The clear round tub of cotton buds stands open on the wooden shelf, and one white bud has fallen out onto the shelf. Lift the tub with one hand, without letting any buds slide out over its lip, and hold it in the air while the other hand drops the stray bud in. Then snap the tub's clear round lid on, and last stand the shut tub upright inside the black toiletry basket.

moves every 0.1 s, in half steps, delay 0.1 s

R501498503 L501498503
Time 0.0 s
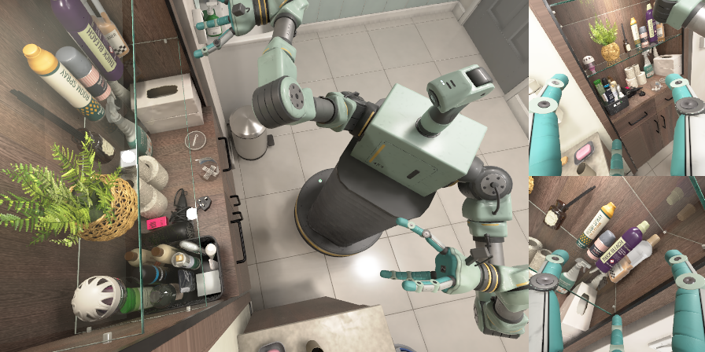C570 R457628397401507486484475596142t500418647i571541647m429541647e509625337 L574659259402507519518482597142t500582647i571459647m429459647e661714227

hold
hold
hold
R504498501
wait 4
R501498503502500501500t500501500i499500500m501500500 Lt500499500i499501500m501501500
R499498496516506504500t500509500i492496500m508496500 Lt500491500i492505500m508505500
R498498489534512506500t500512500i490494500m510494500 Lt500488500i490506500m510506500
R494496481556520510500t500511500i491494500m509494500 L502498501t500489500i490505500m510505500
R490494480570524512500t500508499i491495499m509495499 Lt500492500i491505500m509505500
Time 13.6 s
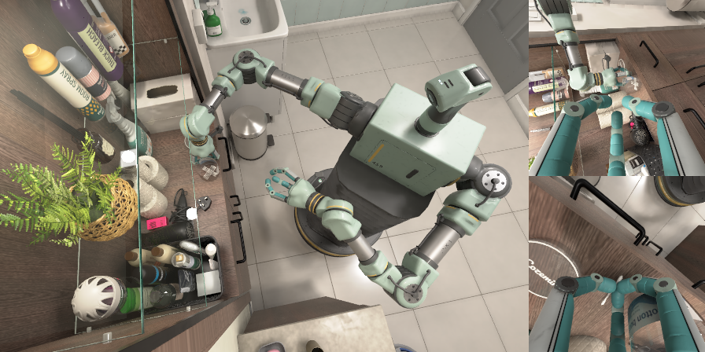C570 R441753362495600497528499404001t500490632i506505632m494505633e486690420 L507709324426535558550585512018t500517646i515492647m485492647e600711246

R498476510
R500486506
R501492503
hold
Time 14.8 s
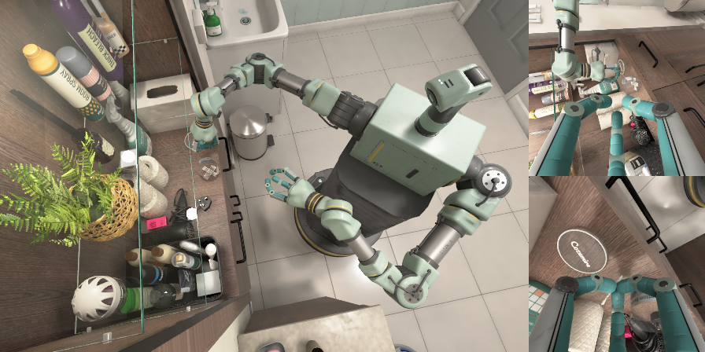C570 R440739370472594482557501418001t500490632i506505632m494505633e497708432 L507709324427536558551586510018t500517646i515492647m485492647e599710245

R507456528495456538500 L500498500
R512458526496456539500 L497498501
R520462516497456537500 L495500507498500499500
R528468504500454536500 L490502509
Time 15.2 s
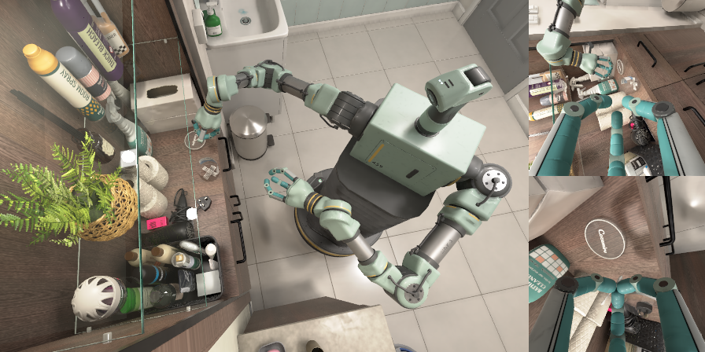C570 R440732374458586471574514434001t500490632i506505632m494505633e503718435 L506709324428538558551585509018t500517646i515492647m485492647e599709246

R538476488501450532500 L486504514
R549482475502448529500 L483508517e480490514
R558486463504446525500 L481510518e481484512
R562490457504446523500 L478510520500500500500
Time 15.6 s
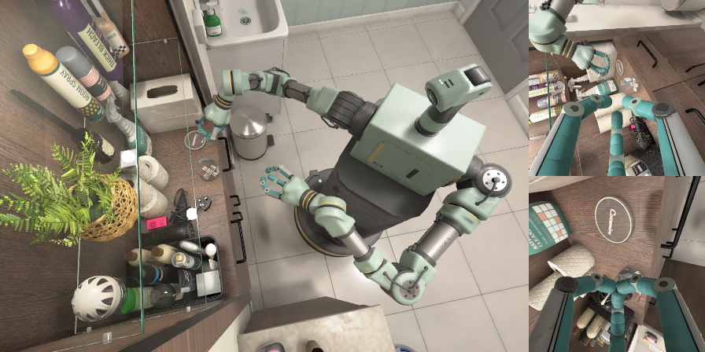C570 R449728370453576455588533465001t500490632i506505632m494505633e511731434 L502711327428538558552585508018t500517646i515492647m485492647e595707248

R563492455504446523500 L477512522
R563492455502446524500 L475512523e475492521
R563492455501446526500 L477512523e476482519
R564492453501446526500 L477510523
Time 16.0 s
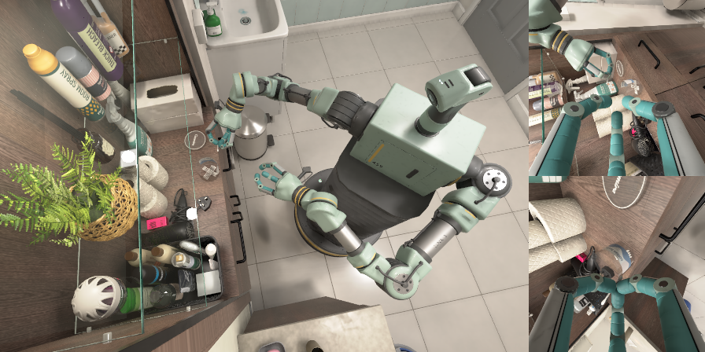C570 R460727360460570441588548497001t500490632i506505632m494505633e513737432 L497713331428538558552585508018t500517646i515492647m485492647e591705251

R564492453499446525500 L477512523
R563490455499448525500 L475512521e477494523
R562492457497450525500 L477512522e477486522
R555492460496454522500 L481508518e478482520
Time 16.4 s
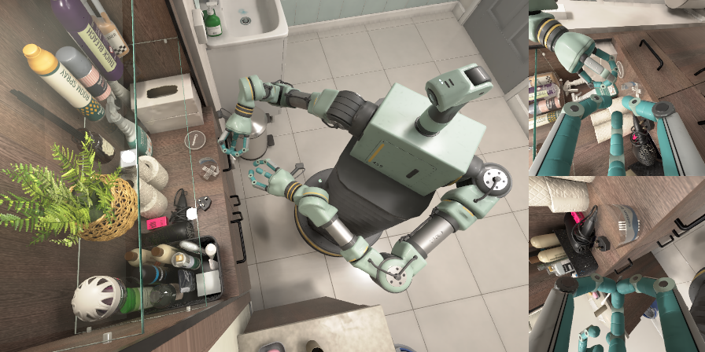C570 R472726351471565430575562525001t500490632i506505632m494505633e515742428 L492716335428538558552585508018t500517646i515492647m485492647e587703255

R540494472496468516500 L488504515e483492517
R524496485498482510500 L495502509
R513496494499492504500
hold
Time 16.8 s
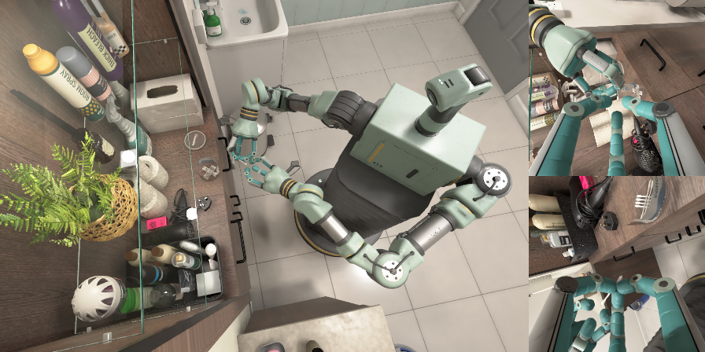C570 R477725347477561425565568535001t500490632i506505632m494505633e515745425 L490717337428538558552585508018t500517646i515492647m485492647e585703257

R502496501
hold
hold
hold
L491506507t500497500i496502500m504502500
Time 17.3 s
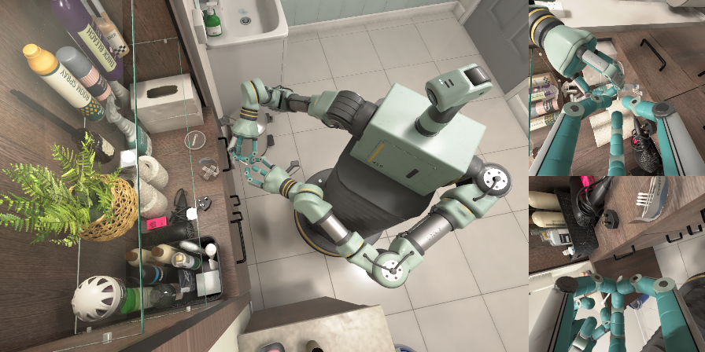C570 R477725347478561424565567535001t500490632i506505632m494505633e515745425 L490717337428538558552585508018t500517646i515492647m485492647e585703257

L479514516t500496500i495502500m505502500
L475518521i495503500m505503500
L481512518t500496501i495503500m505503500e478494526
L490504511t500496501i495503500m505503500
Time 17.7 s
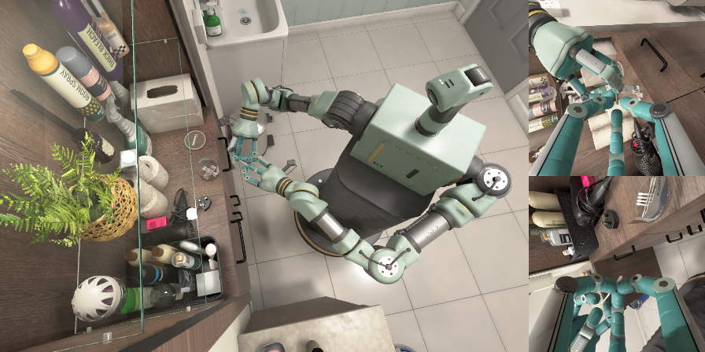C570 R477725347478561424565567535001t500490632i506505632m494505633e515745425 L486720340428538558552585508009t500514646i510494647m490494647e582703262

Lt500495500i495503500m505503500
Lt500494499i495503499m505503499
Lt500498499i497502499m502501499
Lt500496498i494503496m505503496
